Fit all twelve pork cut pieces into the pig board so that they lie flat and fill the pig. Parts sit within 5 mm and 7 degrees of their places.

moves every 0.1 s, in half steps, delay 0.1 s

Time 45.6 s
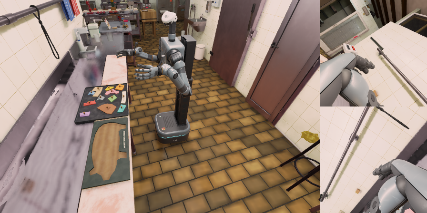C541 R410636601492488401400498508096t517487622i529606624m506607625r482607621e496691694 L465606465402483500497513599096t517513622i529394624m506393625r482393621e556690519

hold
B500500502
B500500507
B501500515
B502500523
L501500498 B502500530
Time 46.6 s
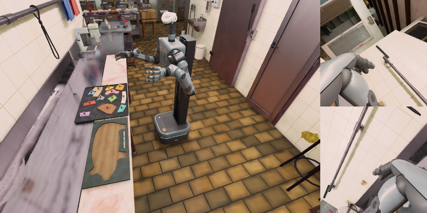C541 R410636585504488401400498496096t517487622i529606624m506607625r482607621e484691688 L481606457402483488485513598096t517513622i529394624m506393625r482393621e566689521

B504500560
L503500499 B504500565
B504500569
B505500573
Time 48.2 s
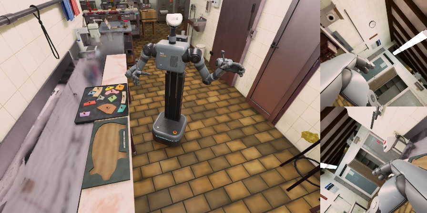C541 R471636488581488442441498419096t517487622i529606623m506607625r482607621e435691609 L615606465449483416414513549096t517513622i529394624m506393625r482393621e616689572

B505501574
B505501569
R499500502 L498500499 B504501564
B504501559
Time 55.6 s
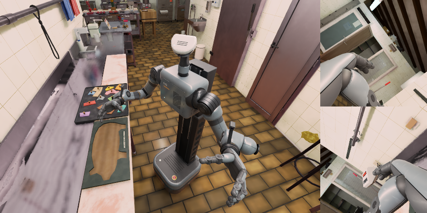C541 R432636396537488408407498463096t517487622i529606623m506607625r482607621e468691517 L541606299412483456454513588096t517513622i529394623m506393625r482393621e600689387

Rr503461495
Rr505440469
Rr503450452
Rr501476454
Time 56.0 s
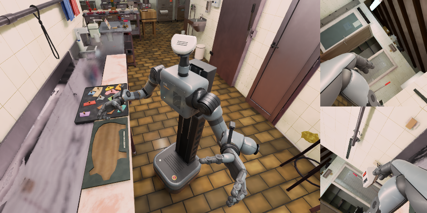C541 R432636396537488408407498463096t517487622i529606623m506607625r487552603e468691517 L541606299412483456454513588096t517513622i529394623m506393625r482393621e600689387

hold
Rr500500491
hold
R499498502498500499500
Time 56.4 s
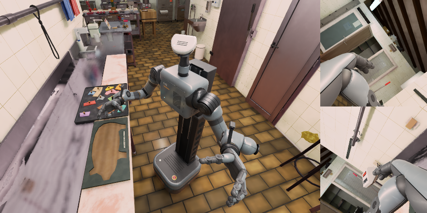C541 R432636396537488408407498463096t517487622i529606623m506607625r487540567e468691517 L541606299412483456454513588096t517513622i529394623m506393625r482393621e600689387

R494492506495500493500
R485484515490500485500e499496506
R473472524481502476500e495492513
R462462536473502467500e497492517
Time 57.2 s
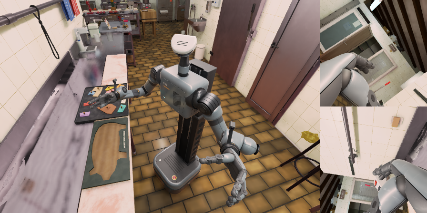C541 R417622409522447418411524461096t517487622i529606623m506607625r487540567e467688522 L541606298412483456454513588096t517513622i529394623m506393625r482393621e600689387

R391450609436506430500e500484530
R378458624430506424500e500482530
R368472642422506422500e499478531
R366492654416510421500e499476534
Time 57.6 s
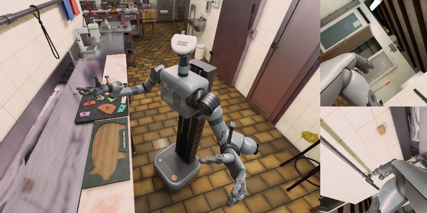C541 R391611435481414453429545446096t517487622i529606623m506607625r487540567e467685528 L541606299412483456454513588096t517513622i529394623m506393625r482393621e600690387

R369510665409512422500e499474534
R375532671406514422500e498472536
R388550671402518425500e497470535
R406568665402522429500e498468533
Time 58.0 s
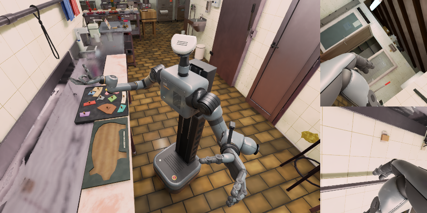C541 R362615473432428513447536423096t517487622i529606623m506607625r487540567e467679535 L541606299412483456454513588096t517513622i529394623m506393625r482393621e600689387

R425582655403526432500e499466531
R444590641403530436500e497468530
R466594623407532441500e496468528
R485592604413536447500e495468525
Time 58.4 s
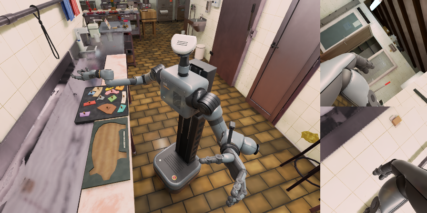C541 R347634507419493558441503419096t517487622i529606623m506607625r487540567e467673542 L541606299412483456454513588096t517513622i529394623m506393625r482393621e600689387

R501586585420538451500e497468521
R512576569427538455500e496470519
R521568553436536459500e497472517
R527558538444534464500e496474516
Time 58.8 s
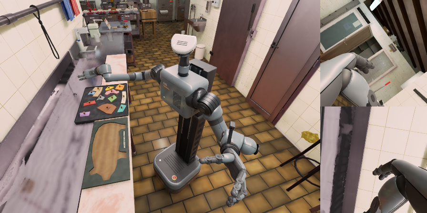C541 R349654524444554563420485442096t517487622i529606623m506607625r487540567e466666547 L541606299412483456454513588096t517513622i529394623m506393625r482393621e600689387

R528546527454532467500e497478514
R526534519463528472500e497480510
R523526513471522477500e498484508
R518520508479516484500e499488506
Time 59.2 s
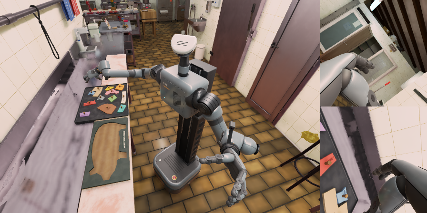C541 R356665529472582550407489466096t517487622i529606623m506607625r487540567e466661550 L541606299412483456454513588096t517513622i529394623m506393625r482393621e600690387

R513512505487512490500e500494504
R506504501494506494500
hold
R500500500
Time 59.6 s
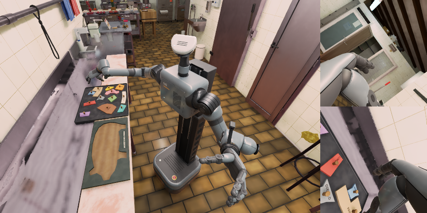C541 R358667530482588544404493473096t517487622i529606623m506607625r487540567e466660550 L541606299412483456454513588096t517513622i529394623m506393625r482393621e600690387

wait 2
R500502500t500504501i500496501m500496500
R498508499500502500500t500510502i499491501m500490500
R499514497t500510501i499489501m500488500
R499518497500502500500t500512501i499488500m500488500
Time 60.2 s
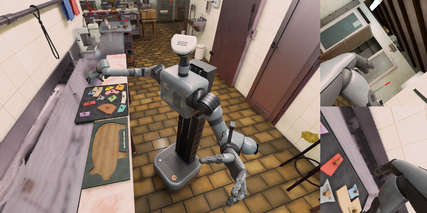C541 R358668530482588544404494473093t517492623i529601625m506602625r487540567e466660550 L541606299412483456454513588096t517513622i529394623m506393625r482393621e600690387

R499524497500504500500t500512500i499489500m500488500
R499526497t500511500i499489500m500488500
R499528497499504502500t500511500i499489500m500488500
R499532497t500512500i499489500m500488500
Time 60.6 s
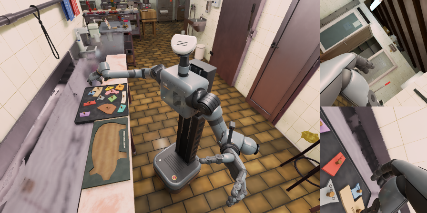C541 R358673529483588545403494475063t517507624i527586625m506586625r487540567e466662550 L541606299412483456454513588096t517513622i529394623m506393625r482393621e600690387

R499532497500502500500t500510500i499488500m500488500
R499532497500504500500t500509500i500495500m500495500
R499532497t500508500i499494500m500495500
R499532497500502500500t500503500m500496500
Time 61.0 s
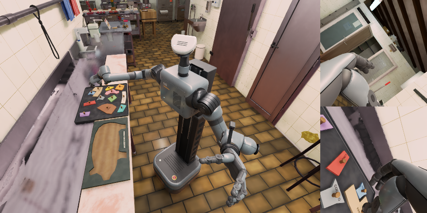C541 R358680529484588545403493478037t517519624i526573625m506573625r487540567e467664549 L541606299412483456454513588096t517513622i529394623m506393625r482393621e600690387

R498530499500502500500i500499500m500499500
R498530499t500506499i500496499m500496499r500500499
R499532497500502500500t500502500i500499500m500499500
R499532497
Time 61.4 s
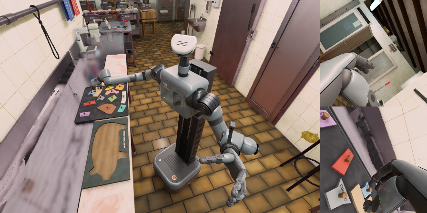C541 R358686528484588545402493480030t517524624i526569625m506570624r487540567e468666548 L541606299412483456454513588096t517513622i529394623m506393625r482393621e600690387

R501532498
R500530500500502500500
R500530500
R500526500e504502500
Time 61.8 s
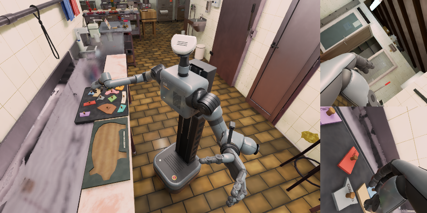C541 R358693528485588545402493481028t517525624i526569625m506569625r487540566e469669547 L541606299412483456454513588096t517513622i529394623m506393625r482393621e600690387

R500520500
R500516500
R500512500
R500508500
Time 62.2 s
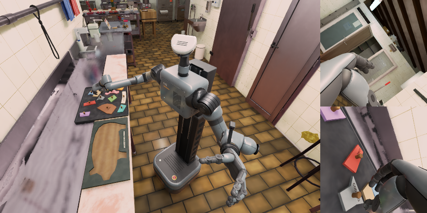C541 R358698528485588545402493481028t517525624i526569625m506569625r487540566e470669546 L541606299412483456454513588096t517513622i529394623m506393625r482393621e600690387

hold
hold
R500500500
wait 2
R500504500
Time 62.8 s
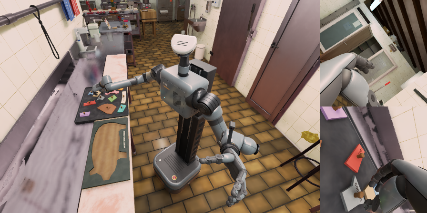C541 R358699528485588545402493481028t517525624i526569625m506569625r487540566e470670546 L541606299412483456454513588096t517513622i529394623m506393625r482393621e600690387

R500510500
R500512500
R500512500
R500512500
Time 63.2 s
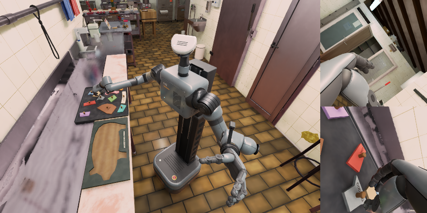C541 R357701528485588545402493481028t517525624i526569625m506569625r487540566e470670546 L541606299412483456454513588096t517513622i529394623m506393625r482393621e600690387

R500512500
R500510500
R500510500
R500510500
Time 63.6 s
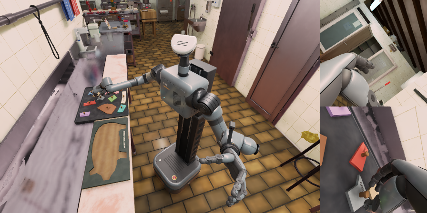C541 R357704528485588545402493481028t517525624i526569625m506569625r487540566e471671545 L541606299412483456454513588096t517513622i529394623m506393625r482393621e600690387

R500512500
R500512500
R500510500
R500508500
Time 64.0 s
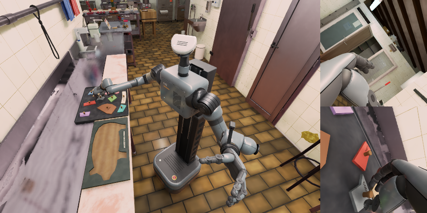C541 R357706528485588545402493481028t517525624i526569625m506569625r487540566e471672545 L541606299412483456454513588096t517513622i529394623m506393625r482393621e600690387

R500506500
R500504500
R500504500
R501506498
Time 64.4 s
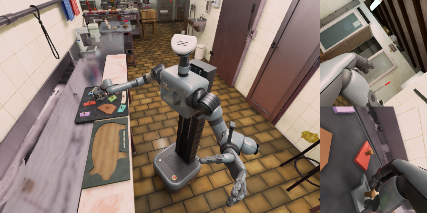C541 R357707528485588545402493481028t517525624i526569625m506569625r487540566e471672545 L541606299412483456454513588096t517513622i529394623m506393625r482393621e600690387

R501506498
R500506500
R500500500
Ri500501500
hold
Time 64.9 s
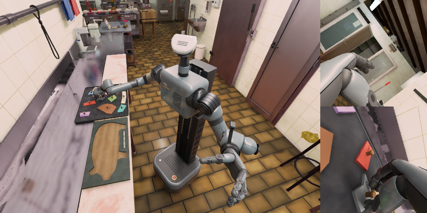C541 R358708528485588545402493481028t517525624i525569625m506569625r487540566e471673544 L541606298412483456454513588096t517513622i529394623m506393625r482393621e600690387

hold
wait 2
R501498503
R501496503498500499500t500504500i500497500m500497500
Rt500506500i499495500m500495500
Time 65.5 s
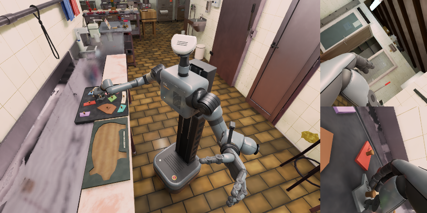C541 R358708528485588545402493481028t517525624i526569625m506569625r487540566e472673545 L541606299412483456454513588096t517513622i529394623m506393625r482393621e600690387

Ri499494500m500495500
Rt500505500i499494500m500495500
Rt500505500i499494500m500495500
Rt500505500i499494500m500495500
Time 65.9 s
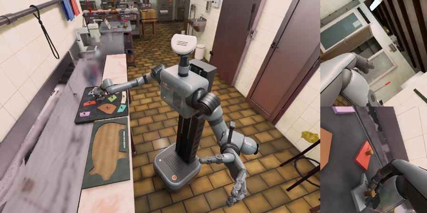C541 R358707528486588545402494481016t517531624i525563625m506563625r487540566e472672545 L541606299412483456454513588096t517513622i529394623m506393625r482393621e600690387

Rt500505500i499494500m500495500
Rt500500499i500499500m500495500
Rt500500499i500500499m500495500
Rm500494500
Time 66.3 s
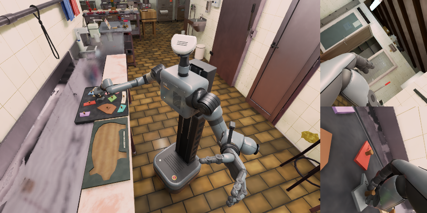C541 R358707528486588545402494481009t517533624i525559626m506557625r487540566e471672545 L541606299412483456454513588096t517513622i529394623m506393625r482393621e600690387

Rt500507499i500494499m500499499
Rt501511498i499492499m500499498r500500498
Rt501512497i499493498m500499498r500500497
Rm500497498r500500497
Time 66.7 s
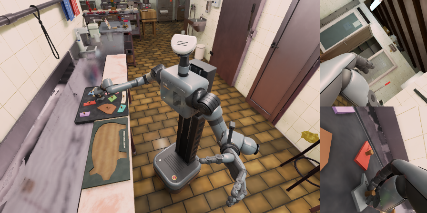C541 R358707528486588545402494481007t516533624i524558626m506555625r487540566e471672545 L541606299412483456454513588096t517513622i529394623m506393625r482393621e600690387

Rr500500497
Ri499493498r500500497
Ri499492498m500496498r500500497
Rr500500497
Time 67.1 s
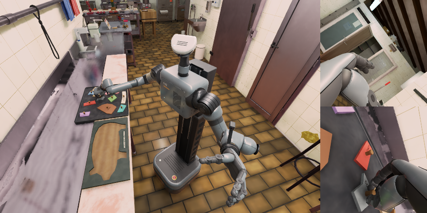C541 R358707528486588545402494481006t516534624i525559625m506555624r487540562e472672545 L541606299412483456454513588096t517513622i529394623m506393625r482393621e600690387

Rt502510497
Rr500501498
R499500502t502511497r500501498
hold
Ri499492497r500501499
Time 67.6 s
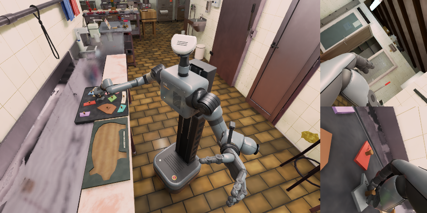C541 R358707528486588545402494481006t516534624i524558626m506555624r487541558e472672545 L541606299412483456454513588096t517513622i529394623m506393625r482393621e600690387

R500498500t502512496
R500486500r500502499
R500472500
R501452498i499491497m500496498
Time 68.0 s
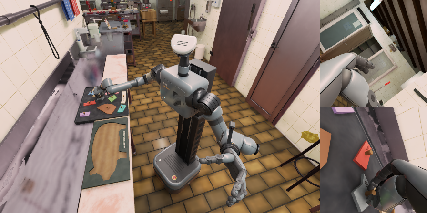C541 R358706528486588545402494481006t516534624i524558625m506555624r487542557e471672545 L541606299412483456454513588096t517513622i529394623m506393625r482393621e600690387

R503438495t502512496
R512436470500496500500
R522444444500492500500
R533462420500490500500
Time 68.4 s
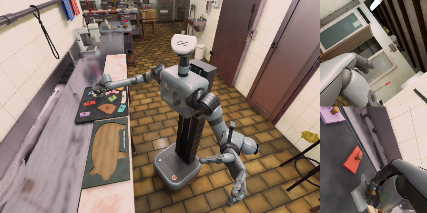C541 R359695526485588544402493480005t516535623i524558625m506555624r486543556e470669546 L541606299412483456454513588096t517513622i529394623m506393625r482393621e600690387

R539478405500490500500
R544492401498490499500e491506491
R544498401498490499500e490506490
R547500403498488499500e487508486
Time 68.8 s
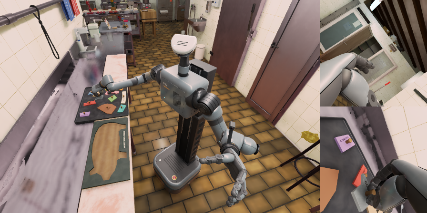C541 R366689507481588543404493473005t516535623i524558625m506555624r486543556e468670545 L541606298412483456454513588096t517513622i529394623m506393625r482393621e600690387

R549498404498488499500
R553500406499490497500
R555500405498490499500
R556500408498490499500
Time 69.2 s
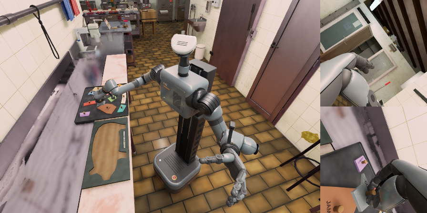C541 R377689486478589541407493465005t516535623i524558625m506555624r486543556e465672541 L541606299412483456454513588096t517513622i529394623m506393625r482393621e600690387

R560500410498490499500
R565500413498492499500e475512468
R567498416498492499500
R570498420499490497500
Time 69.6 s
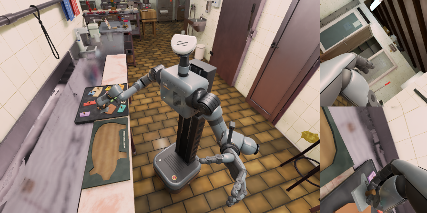C541 R390689466476589539409493459005t516535623i524558625m506555624r486543556e461676535 L541606299412483456454513588096t517513622i529394623m506393625r482393621e600690387

R576502421499490497500
R580506426498490499500
R582510431498492499500
R576516442498492499500
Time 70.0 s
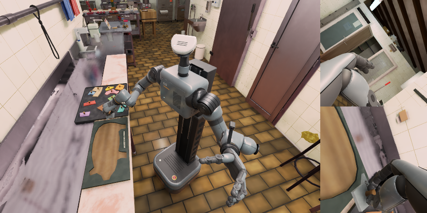C541 R406689449473589537412493452005t516535623i524558625m506555624r486543556e457680526 L541606298412483456454513588096t517513622i529394623m506393625r482393621e600690387

R567526455499494497500e500516470
R545538473499496497500
R521544487
R507540495
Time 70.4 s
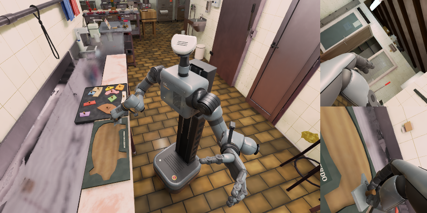C541 R420695439472589535415493449005t516535623i524558625m506555624r486543556e457683519 L541606298412483456454513588096t517513622i529394623m506393625r482393621e600690387

R503528499
R500516500
hold
R500500500500498500500
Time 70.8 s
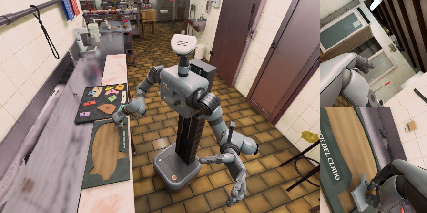C541 R421701438472590535415494448005t516535623i524558625m506555624r486543556e459684520 L541606299412483456454513588096t517513622i529394623m506393625r482393621e600690387

hold
hold
hold
R500502500497500498500
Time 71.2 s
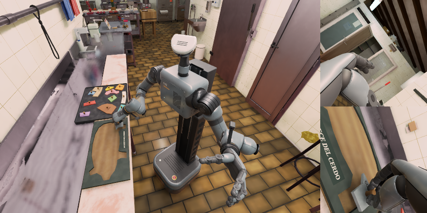C541 R421701438472590535415494448005t516535623i524558625m506555624r486543556e459684521 L541606299412483456454513588096t517513622i529394623m506393625r482393621e600690387

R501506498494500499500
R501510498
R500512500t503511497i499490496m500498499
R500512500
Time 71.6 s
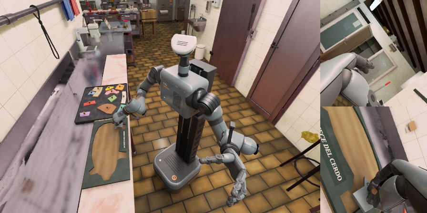C541 R421703438472591532415493448002t517537623i524557625m506553623r486543556e460684522 L541606299412483456454513588096t517513622i529394623m506393625r482393621e600690387

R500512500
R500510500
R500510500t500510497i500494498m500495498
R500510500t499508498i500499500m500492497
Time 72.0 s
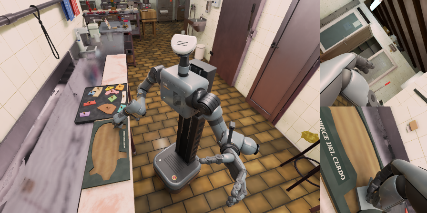C541 R421705438472591532415493448000t519540622i524551623m506555624r486543556e461684523 L541606298412483456454513588096t517513622i529394623m506393625r482393621e600690387

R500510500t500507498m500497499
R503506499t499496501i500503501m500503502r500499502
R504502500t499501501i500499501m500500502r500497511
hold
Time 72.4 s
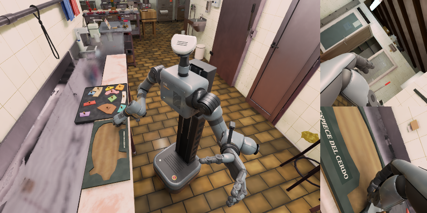C541 R421707438472591532415493448000t517539623i524554624m506552624r487542558e462685523 L541606299412483456454513588096t517513622i529394623m506393625r482393621e600690387

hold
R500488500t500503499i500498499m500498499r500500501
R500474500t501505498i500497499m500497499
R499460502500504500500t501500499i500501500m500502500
